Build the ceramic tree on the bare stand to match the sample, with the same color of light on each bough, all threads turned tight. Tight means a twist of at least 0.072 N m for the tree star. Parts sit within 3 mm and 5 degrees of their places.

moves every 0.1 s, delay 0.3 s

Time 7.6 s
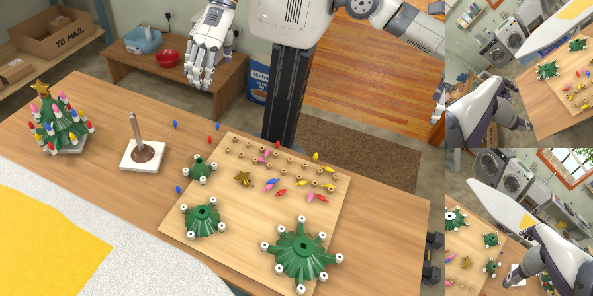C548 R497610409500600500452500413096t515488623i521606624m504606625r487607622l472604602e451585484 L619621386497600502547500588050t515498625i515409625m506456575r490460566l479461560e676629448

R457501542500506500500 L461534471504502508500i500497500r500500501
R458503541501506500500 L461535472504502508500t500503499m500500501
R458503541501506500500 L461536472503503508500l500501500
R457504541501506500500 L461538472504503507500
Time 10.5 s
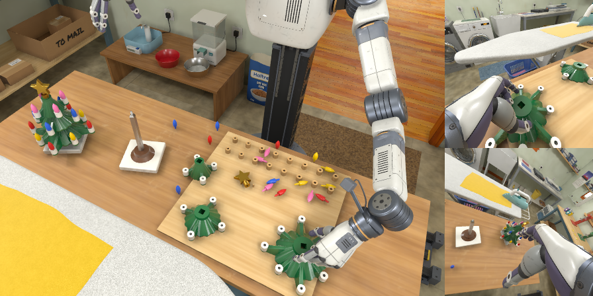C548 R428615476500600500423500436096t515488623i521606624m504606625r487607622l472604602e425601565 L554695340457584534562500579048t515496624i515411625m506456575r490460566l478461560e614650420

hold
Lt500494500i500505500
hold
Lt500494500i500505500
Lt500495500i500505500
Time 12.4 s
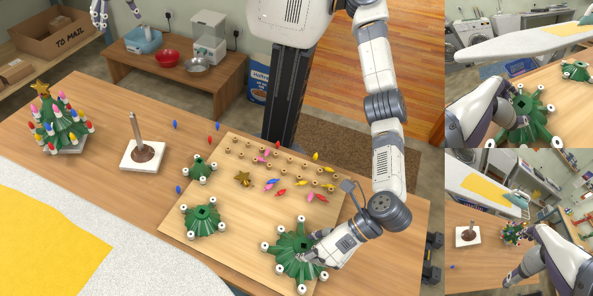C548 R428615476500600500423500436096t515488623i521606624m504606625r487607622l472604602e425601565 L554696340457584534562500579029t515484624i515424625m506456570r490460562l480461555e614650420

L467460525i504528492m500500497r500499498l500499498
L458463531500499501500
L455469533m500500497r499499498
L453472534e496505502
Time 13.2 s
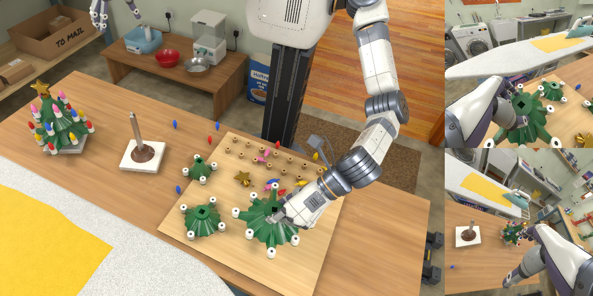C548 R427615476500600500423500436096t515488623i521606624m504606625r487607622l472604602e425601565 L532674356457584533561500579029t514484624i515424625m506456563r490459557l479460552e617654422

L452476536
L452477536500499500500
L452478536
L452478536
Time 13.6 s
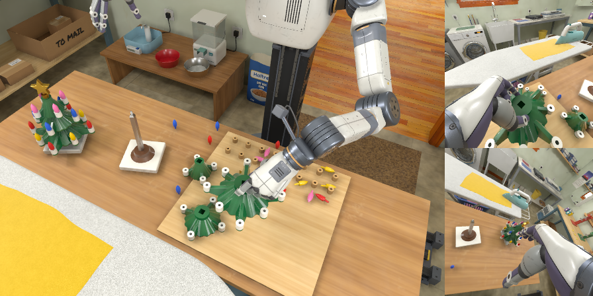C548 R427615476500600500423500436096t515488623i521606624m504606625r487607622l472604602e425601565 L513665370457584533561500579029t514484624i515424625m506455562r490458556l478458551e611654422

L451478535
L452479536
L451479536500499501500e465486499
L452480536e468480497
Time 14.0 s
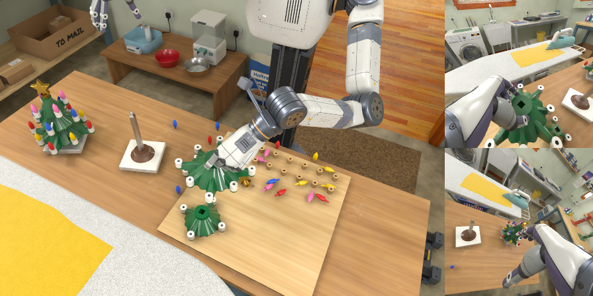C548 R427615476500600500423500436096t515488623i521606624m504606625r487607622l472604602e425601565 L495657383457584533560500580029t514484624i515424625m506455562r490457556l478458551e599654422

L452481536e464480500
L452481536e459483506
L451483537e456485511
L450482537500499500500e456481512
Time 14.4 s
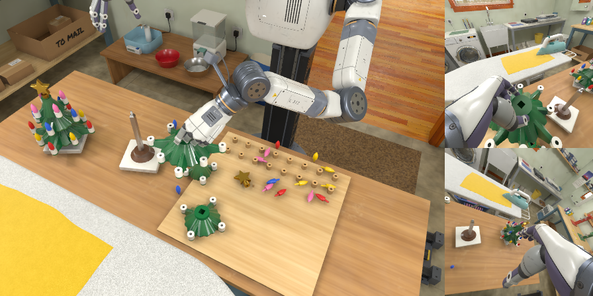C548 R427615476500600500423500436096t515488623i521606624m504606625r487607622l472604602e425601565 L476650397456584532559500581029t514484624i515424625m506455562r490457556l478458551e585649421

L450484538e460473509
L450485538e464462505
L454489535e469459504
L459494531e471463507
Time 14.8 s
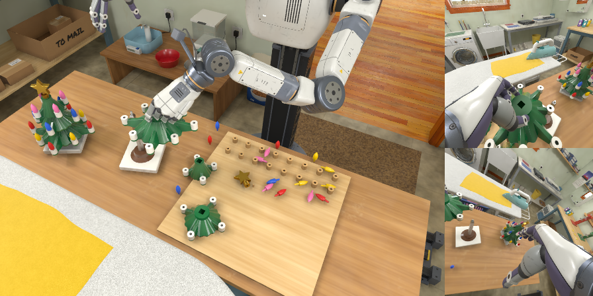C548 R427615476500600500423500436096t515488623i521606624m504606625r487607622l472604602e425601565 L457643411456584532559500581029t514484624i515424625m506455562r490457556l478458551e569642425

L469502523e479473507
L482509513e491482502
L494511504e499491498
L500506500e501495497
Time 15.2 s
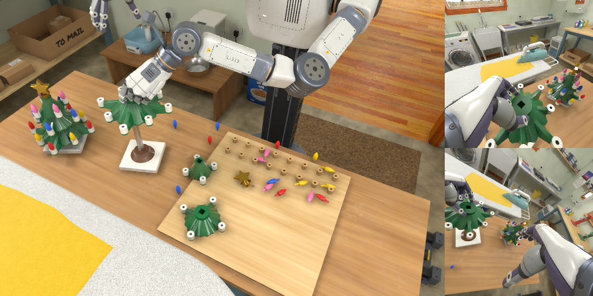C548 R427615476500600500423500436096t515488623i521606624m504606625r487607622l472604602e425601565 L439640424456584532559500581029t515484624i515424625m506455562r490457556l478458551e556628427

Le501499499
hold
L501498500500499500500
hold
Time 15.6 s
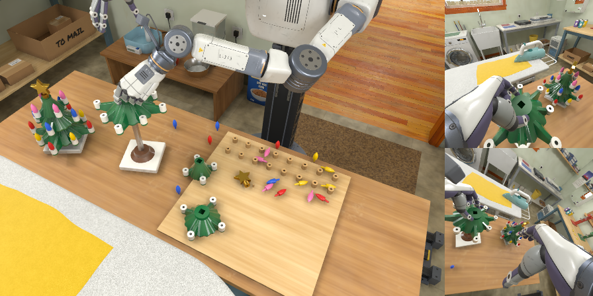C548 R427615476500600500423500436096t515488623i521606624m504606625r487607622l472604602e425601565 L436644426456584532559500581029t515484624i515424625m506455562r490457556l478458551e554623428

L501499500
hold
L501503500501501501500
L501508499502502502500e505502496
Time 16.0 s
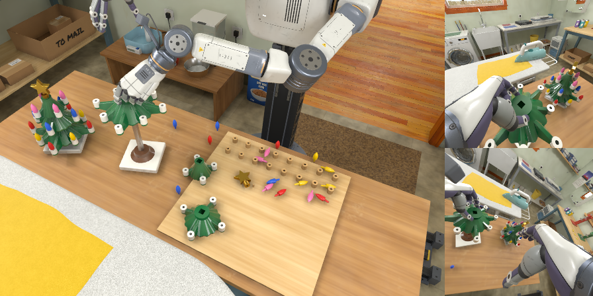C548 R427615476500600500423500436096t515488623i521606624m504606625r487607622l472604602e425601565 L436644426455584532558500582029t515484624i515424625m506455562r490457556l478458551e554623428

L501516499e507501495
L501520499e506498495
L500523500500500501500e505498496
L500524501e505497496
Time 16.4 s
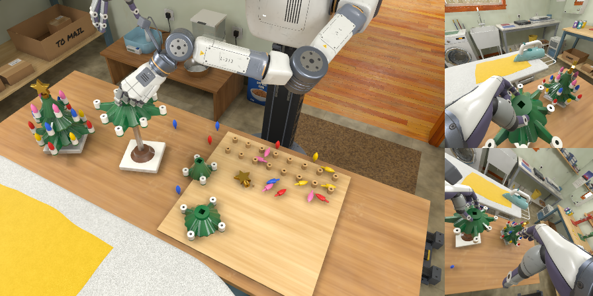C548 R427615476500600500423500436096t515488623i521606624m504606625r487607622l472604602e425601565 L436646426455583534559500581029t515484624i515424625m506455562r490457556l478458551e554624427

L501525500e503499497
L501524500e501498498
L501525500e500498499
L500525500e500502501
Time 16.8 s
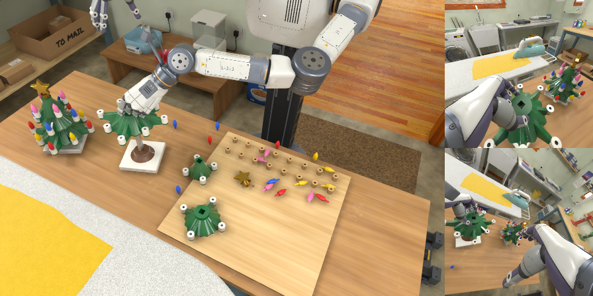C548 R427615476500600500423500436096t515488623i521606624m504606625r487607622l472604602e425601565 L436655426454582534559500581029t514484624i515424625m506455562r490457556l478458551e556624426

L501525500e500508502
L501525501
L501524500
L500524500
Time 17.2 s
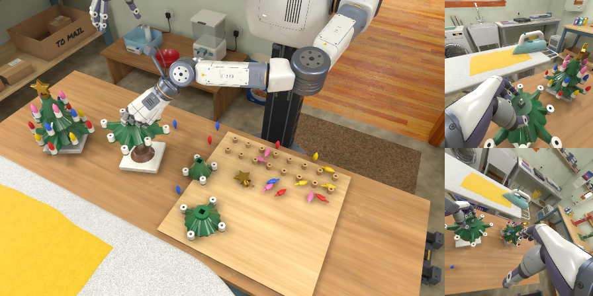C548 R427615476500600500423500436096t515488623i521606624m504606625r487607622l472604602e425601565 L436665426454582534559500581029t515484624i515424625m506455562r490457556l478458551e557624425

L500525500
L500524500
L501522500
L501520500
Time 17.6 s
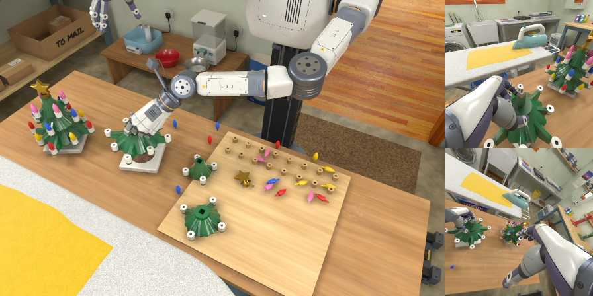C548 R427615476500600500423500436096t515488623i521606624m504606625r487607622l472604602e425601565 L436676426454582534559500581029t515484624i515424625m506455562r490457556l478458551e556629427

L501516501
L500511501e498503503
L500505500
hold
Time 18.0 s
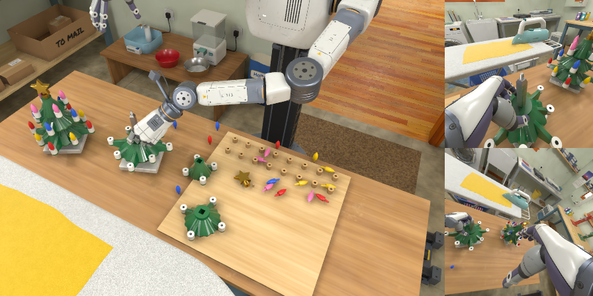C548 R427615476500600500423500436096t515488623i521606624m504606625r487607622l472604602e425601565 L436685426454582534559500581029t515484624i515424625m506455562r490457556l478458551e556634429

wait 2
L501500500t502478495i503522495
Lt501492499i501508499
Lt500501500i500499500
Lt500503500i500497500
L500500500t500505500i500495500
Lt500509500i500491500m500501505r500502504l501502503
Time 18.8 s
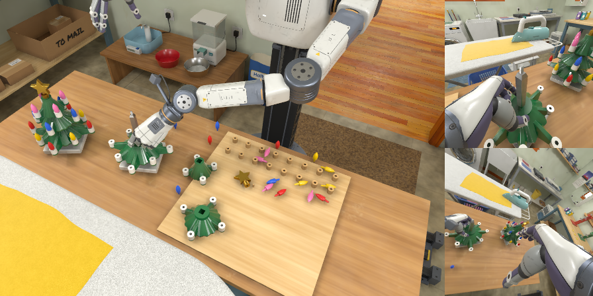C548 R427615476500600500423500436096t515488623i521606624m504606625r487607622l472604602e425601565 L436687426454582534559500581030t515484624i515424625m506455562r490457556l478458551e556635430

Lt500506500i500493500m500501506r500501504l500501503
Lt500503500i500497500m500500506r500502507l500501504
L501499500m500500506l500501502
L503492498t500499500m500500505r500500504l501502504
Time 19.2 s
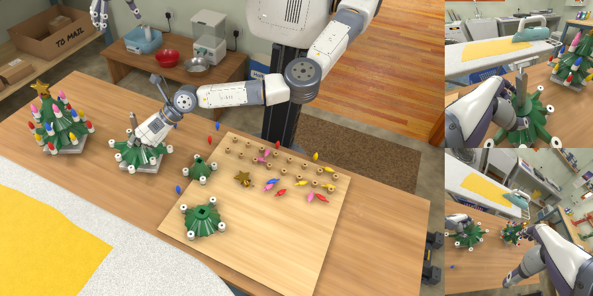C548 R427615476500600500423500436096t515488623i521606624m504606625r487607622l472604602e425601565 L436687426454582534559500581038t515490624i515417626m506456563r490458557l478458552e556635430

L507483494m500501504r500500502
L511473491m500500502r500500502l501501503
L513470491
L509478494m500500501r500500501
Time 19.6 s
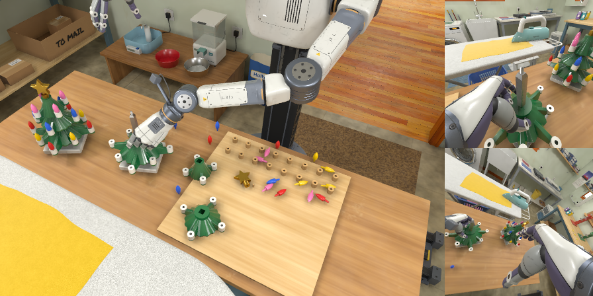C548 R427615476500600500423500436096t515488623i521606624m504606625r487607622l472604602e425601565 L437686426454582534559500581043t515493624i515414626m506456572r490460564l478460556e556635430

Ll500500501
L500498500
hold
hold
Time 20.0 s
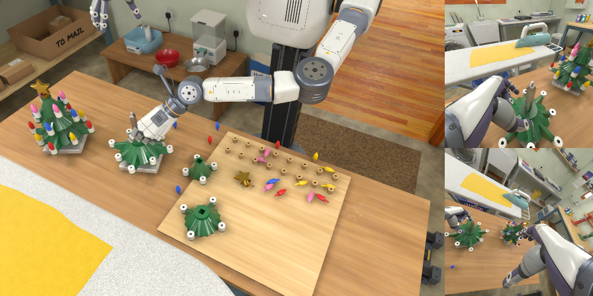C548 R428615476500600500423500436096t515488623i521606624m504606625r487607622l472604602e425601565 L441676423454582533559500581042t515492624i515414626m506456574r490460566l479461559e561631425

hold
L501492500500501500500t500495500i500505500e500492497
L502484500498503500500t500488500i500511500
L508481501495508500500i500511500
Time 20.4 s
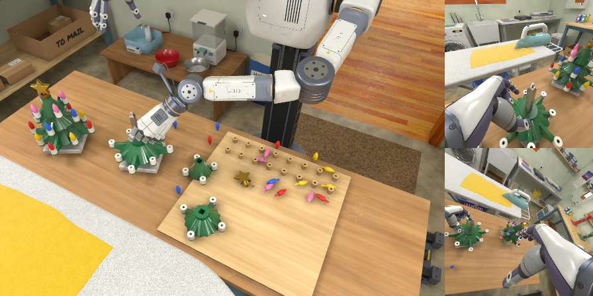C548 R427615476500600500423500436096t515488623i521606624m504606625r487607622l472604602e425601565 L441676423454582534559500581042t515492624i515414626m506457574r490460566l479461559e561630424

L516486503492513500500t500490500i500512500
L525491504490516500500t500491500i500506500
L532496504490517500500i500506500
L537499504489518500500t500497500i500504500e536492481
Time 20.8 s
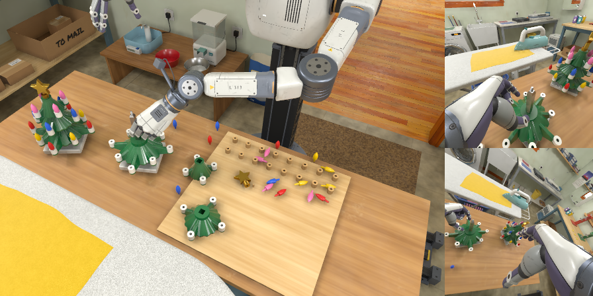C548 R427615476500600500423500436096t515488623i521606624m504606625r487607622l472604602e425601565 L442671423455583533562502578028t515483624i515423626m506457574r490460566l479461559e562627422

L538500505490518501500i501504499e537490482
L540502506489518501500t501490498i502512497m500500498r500500499l500499499
L541504506489518500500t501496499i501505499m500500499r500501500l500499500
L541505506489518500500t501490498i501509498m500500498r500500498l500499498
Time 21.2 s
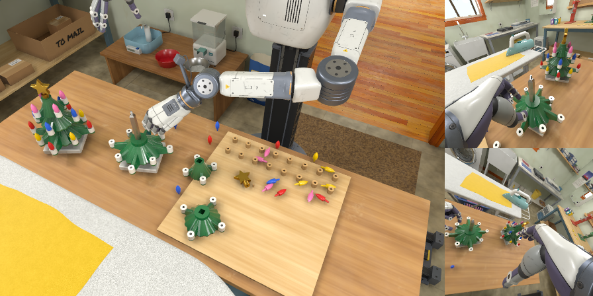C548 R428615476500600500423500436096t515488623i521606624m504606625r487607622l472604602e425601565 L453669424462587531578512562016t515475624i515431626m506457574r490460566l479461559e573624416

L542506506490518500500t500504501i499494502m500500501r500500501l500500501
L541506506490518500500
L542507506489518500500e534482493
L542508506489518500500
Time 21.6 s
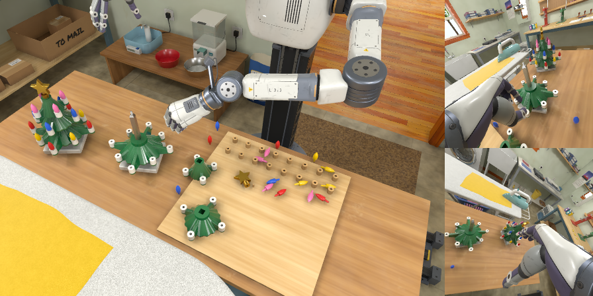C548 R428615476500600500423500436096t515488623i521606624m504606625r487607622l472604602e425601565 L469670426468591525590521539005t516468623i516440624m506457573r490460565l478461559e588621410

L542508506489518500500
L542509507490518500500
L542510507490518500500
L543510507489518500500
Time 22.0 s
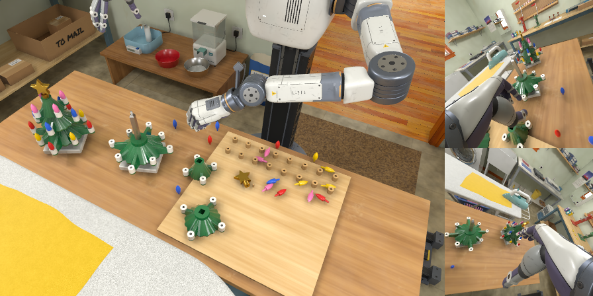C548 R427615476500600500423500436096t515488623i521606624m504606625r487607622l472604602e425601565 L485673428473594518596525514012t515472624i516434626m507457574r490460566l478461560e601615408

L542511506489518500500
L542511507489518500500
L541512506489518500500
L542512507489519500500
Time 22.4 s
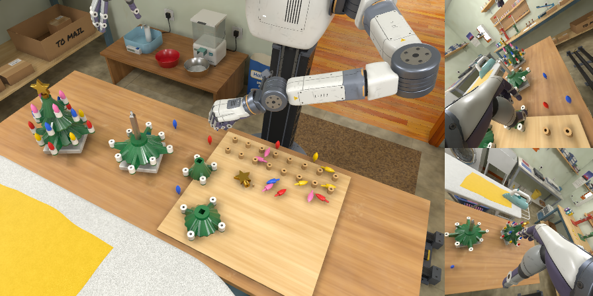C548 R427615476500600500423500436096t515488623i521606624m504606625r487607622l472604602e425601565 L502676430476596511596525488013t515473624i516434626m507457574r490460566l478461560e613610407

L541512506489518500500e533505508
Re501496501 L541513506489518500500
L540514506489518500500
L539514506489519500500
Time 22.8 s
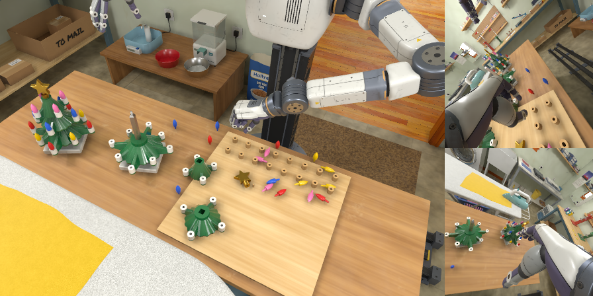C548 R427615476500600500423500436096t515488623i521606624m504606625r487607622l472604602e425601565 L518681432477597502590522462013t515473624i516434626m507457574r490460566l478461560e626612409

L537515506489518500500
L536516505489518500500
L533518505489518500500
L528519504489518500500
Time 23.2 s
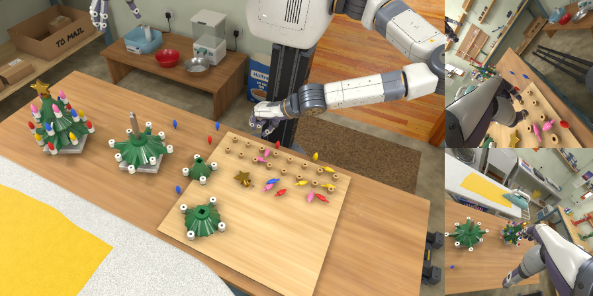C548 R427615476500600500423500436096t515488623i521606624m504606625r487607622l472604602e425600565 L533686435476597493578515439013t515473624i516434626m507457574r490460566l478461560e638614413

L521519503490516500500
L512518501493511500500
L505516501
L500510500499502500500
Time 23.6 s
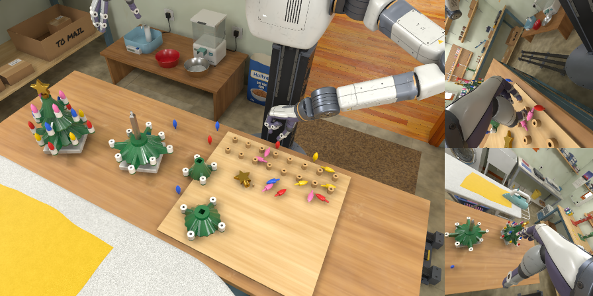C548 R428615476500600500423500436096t515488623i521606624m504606625r487607622l472604602e425600565 L546692436473595485561505421013t515473624i516434626m507457574r490460566l478461560e647616417

hold
L500501500
hold
hold
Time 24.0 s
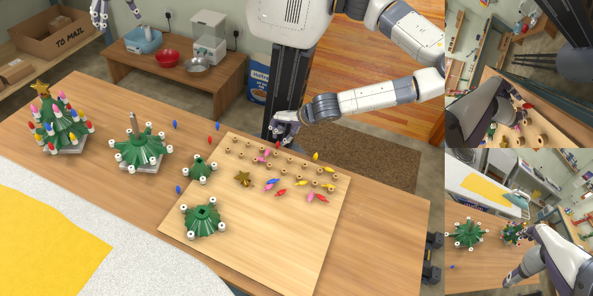C548 R427615476500600500423500436096t515488623i521606624m504606625r487607622l472604602e425600565 L549698437471594482553500415013t515473624i516434626m507457574r490460566l478461560e647618418

L500505499
L500510498500499500500
L500513499e496502498
L500512499
hold
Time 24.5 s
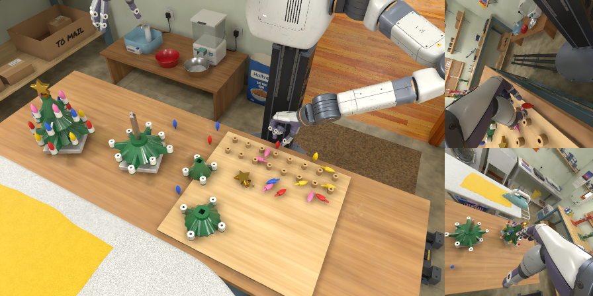C548 R428615476500600500423500436096t515488623i521606624m504606625r487607622l472604602e425600565 L549699436471594482553500415013t515473624i516434626m507457574r490460566l478461560e647619418

L500503500
hold
hold
Lt500494500i500506500
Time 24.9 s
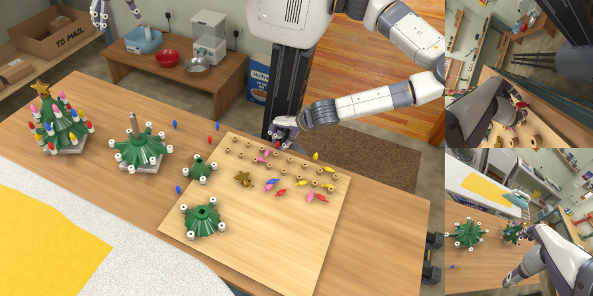C548 R427615476500600500423500436096t515488623i521606624m504606625r487607622l472604602e425600565 L549703436471594482553500415013t515473624i516434626m507457574r490460566l478461560e645620417

hold
Li500506500
Lt500496499i501506498
L500495500t501490497i502511496m500500498r500500497l501500498
L500485500t501487496i502513495m500500497
L492475499t501485495i502513495m500500497r500500497l501500497
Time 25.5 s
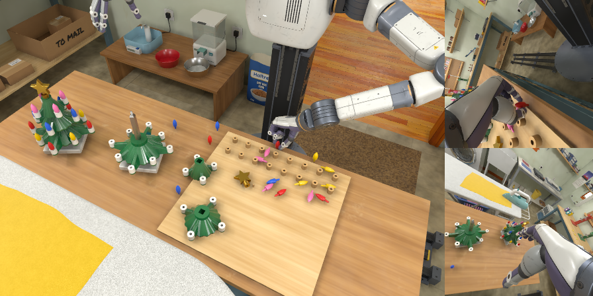C548 R427615476500600500423500436096t515488623i521606624m504606625r487607622l472604602e425600565 L549703436471594482553500415005t515468624i516439626m507457574r490460566l478461560e645620417

L478468497500498500500t501483494i502516494m500500497r500500497l501500497
L463468495500497500500m500500497r500500497
L452472494500497500500m500500497r500500497l500500498e461490482
L446478493500497500500t502485495i503515495m500500497r500500497l500500498e452490481
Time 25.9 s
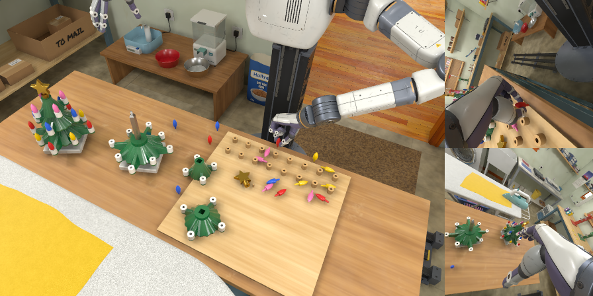C548 R428615476500600500423500436096t515488623i521606624m504606625r487607622l472604602e425600565 L548699436471594482553500415002t515466624i516441625m507456571r490460564l479461558e646618418

L445482493500497500500e449490483
L444484493500497500500t501487496i502514495m500500497r500499497l500499498
L444485493500497500500t501488497i501512496m500500497l500499498
L443486493t501490497i501510496m500500497
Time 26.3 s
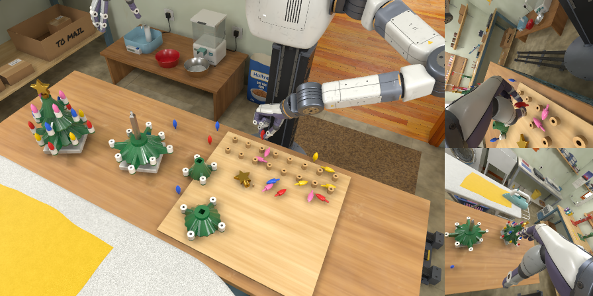C548 R427615476500600500423500436096t515488623i521606624m504606625r487607622l472604602e425600565 L532688434472594481556500417002t515466624i516441625m507456568r490460560l479461554e633614411

L444488493500497501500t501491497i501509497m500499498r500499499l500499499
L443490493499497501500t501493498i501507498l500499499e449496500
L444491493499497500500t501494498i501506498r499498499e449496503
L443492492499498500500e446501507
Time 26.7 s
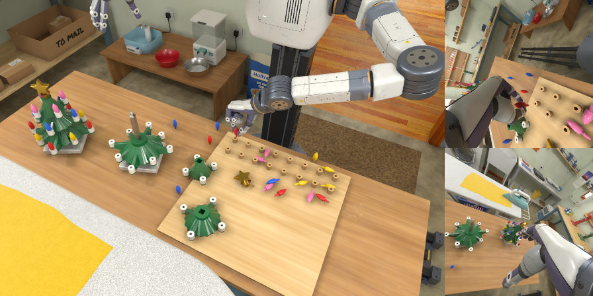C548 R428615476500600500423500436096t515488623i521606624m504606625r487607622l472604602e425601565 L511682431473594480559500420002t515466624i516441625m507456564r490459557l479460552e613612407

Re500501499 L443494492500497500500e449505510
L442497492500497501500t501492498i501508498e447507514
L443499492499497501500t501489497i502511497e448508517
L448504493499497501500t501488496i502512496e453509519
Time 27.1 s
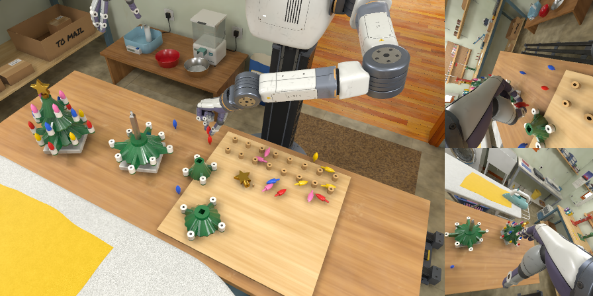C548 R428615476500600500423500436096t515488623i521606624m504606625r487607622l472604602e425600565 L489678428474594479562499422003t516466624i516441625m507455563r490458556l478459551e592612408

L458511495t501489497
L472516496500498500500t500491498i501510497m500500499
L487517498t500492498i501508497
L497514499t501493498i501507498
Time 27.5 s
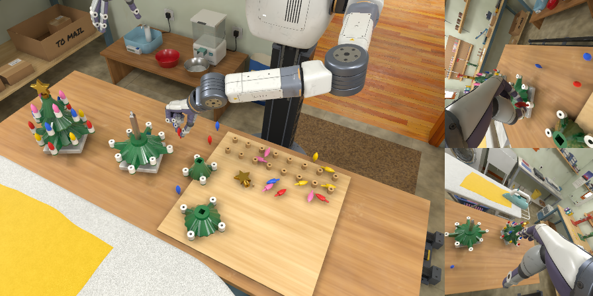C548 R427616476500600500423500436096t515488623i521606624m504606625r487607622l472604602e425601565 L467678425475594478565500424003t516466624i516441626m507455563r490457556l478459551e572615415

Lt501495499i501505499m500500501r500500501l500500501
Lt501496499i501504499m500500503r500500502
L500501500t500497499m500501504r500501503l501501502
Lt500498499i500503499m500501504r500501503l501501503
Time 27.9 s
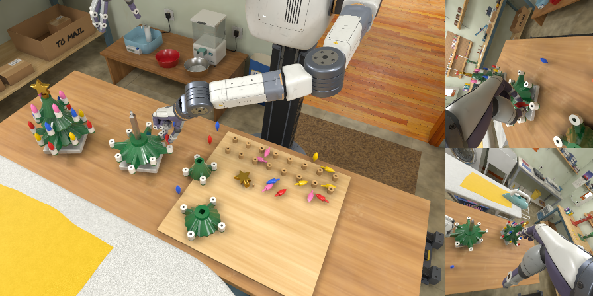C548 R427615476500600500423500436096t515488623i521606624m504606625r487607622l472604602e425601565 L460684425475594478567500425003t515466624i516441625m507455563r490457556l478459551e565620419

Li500502499m499501504r500501503l501501503
L501502499500500501500t500498500m499500504r500501503l501501503
L501506499501500502500t500495499i501505499
L501509499t500491498i501509498m500500499r500500499l500500499
